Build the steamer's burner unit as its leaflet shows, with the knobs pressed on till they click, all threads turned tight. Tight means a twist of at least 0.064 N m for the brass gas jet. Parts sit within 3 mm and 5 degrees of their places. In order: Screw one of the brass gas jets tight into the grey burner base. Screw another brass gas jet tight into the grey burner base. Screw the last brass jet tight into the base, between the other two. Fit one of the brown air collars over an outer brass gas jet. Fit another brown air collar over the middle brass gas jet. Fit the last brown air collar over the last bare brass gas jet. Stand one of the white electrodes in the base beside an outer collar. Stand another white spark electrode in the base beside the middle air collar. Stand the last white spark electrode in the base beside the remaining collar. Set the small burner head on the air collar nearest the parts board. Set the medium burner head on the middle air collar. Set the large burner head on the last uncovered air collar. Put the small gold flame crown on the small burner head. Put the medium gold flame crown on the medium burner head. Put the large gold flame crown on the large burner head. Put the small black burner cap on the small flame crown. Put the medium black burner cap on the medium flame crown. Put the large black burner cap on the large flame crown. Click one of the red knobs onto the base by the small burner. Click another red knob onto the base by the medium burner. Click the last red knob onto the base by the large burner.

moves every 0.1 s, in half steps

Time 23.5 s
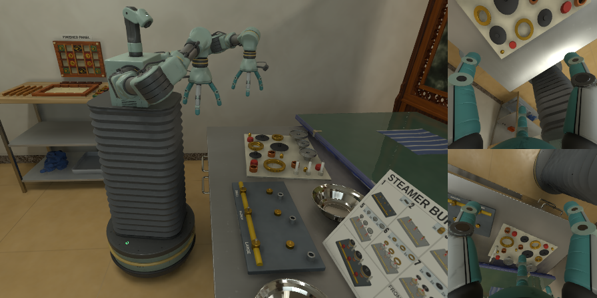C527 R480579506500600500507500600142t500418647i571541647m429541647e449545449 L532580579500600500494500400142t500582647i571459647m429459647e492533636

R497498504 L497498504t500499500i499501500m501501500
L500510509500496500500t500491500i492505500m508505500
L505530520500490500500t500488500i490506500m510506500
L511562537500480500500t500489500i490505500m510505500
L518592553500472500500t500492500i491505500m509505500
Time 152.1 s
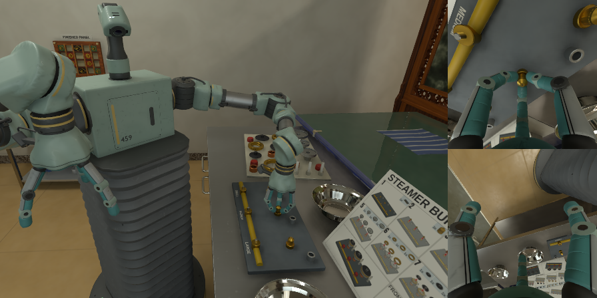C527 R433579352500600500572500569142t500418647i571541647m429541647e371545331 L552645432500600500523500597016t500516646i514492646m486492646e554576502

Lt500499499i498501499m502501499
Lt500496498i494504497m507504497
Lt500492496i490506494m511506494
Lt500491496i488507493m512507493
L498496501500508500500
L498496501500548500500i489506494
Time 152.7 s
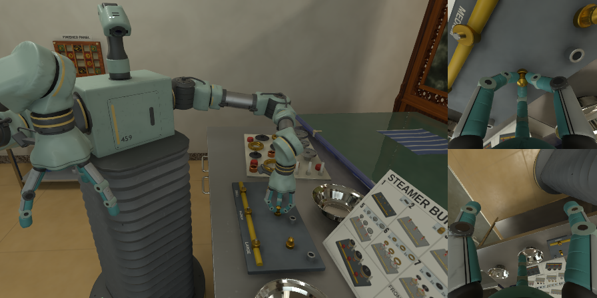C527 R433579352500600500572500569142t500418647i571541647m429541647e371545331 L552646432500600500523500597012t500514646i512493646m488493646e554576502

L498496501500596500500
L498496501500634500500
L498496501500652500500e504470489
L498496501500660500500t500490495i488508493m513507492
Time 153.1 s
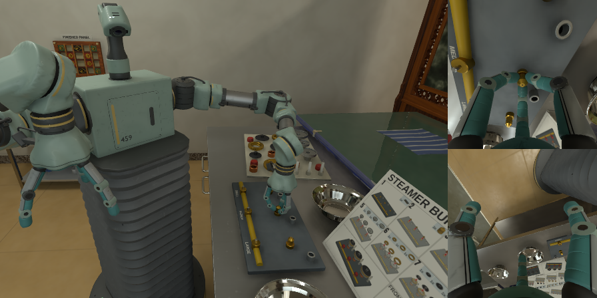C527 R432579352500600500572500569142t500418647i571541647m429541647e371545331 L552646432500600500573500568012t500514646i512493646m488493646e554574501

L498496501500662500500t500489494i486509491m515508491
L499496503500662500500t500487493i485510490m517509489
L499496503500662500500
L498496501499662498500
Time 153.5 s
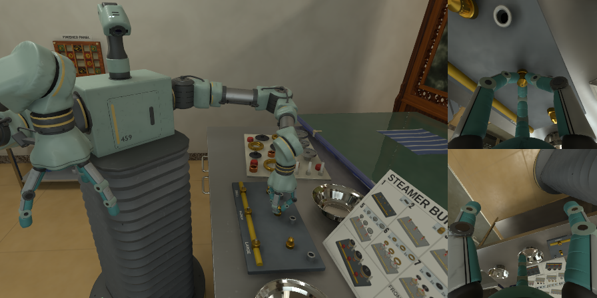C527 R433579352500600500572500569142t500418647i571541647m429541647e371545331 L552646432500600500599500488011t500514645i512493645m488493645e554569500

L498496501500664500500t500488494e503468488
L498496501500664500500
L498496501500664500500
L500496500500662500500
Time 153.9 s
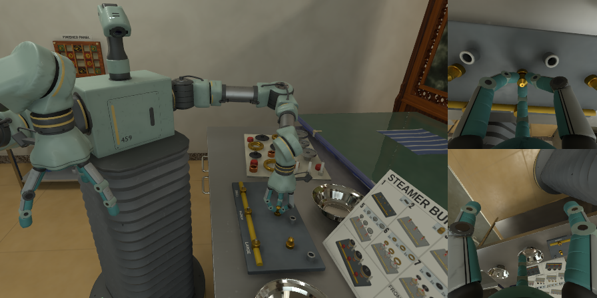C527 R432579352500600500572500569142t500418647i571541647m429541647e371545331 L551646432500600500555500416011t500514645i512493645m488493645e555565499

L500496500500662500500
L500496500500662500500
L500496500500662500500
L500496500498664501500
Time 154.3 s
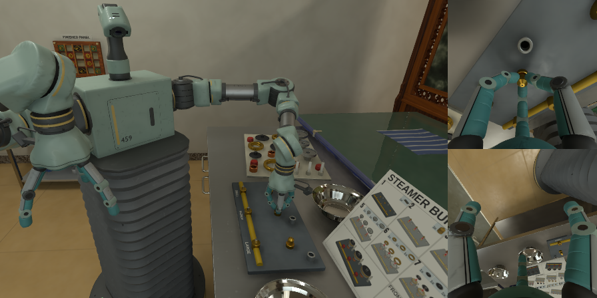C527 R432579352500600500572500569142t500418647i571541647m429541647e371545331 L552646432500600501472501404011t500514645i512493645m488493645e555561498

L500496500498664501500e499472489
L498496501500664500500
L498496501499662498500
L498496501499662498500
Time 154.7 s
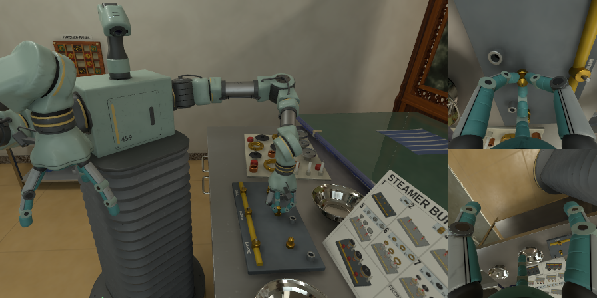C527 R433579352500600500572500569142t500418647i571541647m429541647e371545331 L552646432500600500408500460011t500514645i512493645m488493645e555557496

L498496501500662500500
L497496499500664500500
L497496499500656500500
L497496499500614500500
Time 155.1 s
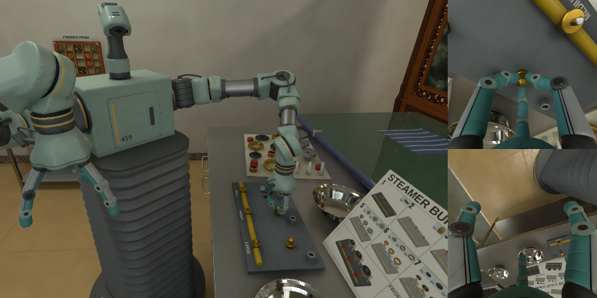C527 R433579352500600500572500569142t500418647i571541647m429541647e371545331 L552646432500600500410500544011t500514645i512493645m488494645e554554495

L498496501500568500500
hold
hold
Lt500490495i489509493m514506492
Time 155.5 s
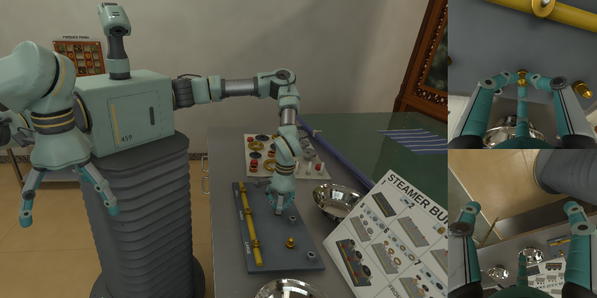C527 R433579352500600500572500569142t500418647i571541647m429541647e371545331 L552646432500600500427500568011t500514645i512493645m488494645e554553494

Lt500492496i491507495m512505494
Lt500494497i493506496m509504496
Lt500498499i497502499m503502499
Lt500501500i500499500m499500500
Lt500502500i501499500m498499500
Li502499499m498499499
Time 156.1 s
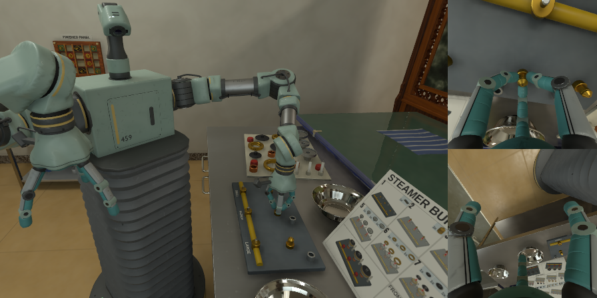C527 R432579352500600500572500569142t500418647i571541647m429541647e371545331 L552646432500600500427500569016t500517646i513492646m485492646e554553494

hold
Lt500501500
hold
L498496501500492500500
L498496501500452500500t500501500i502499501m499499501
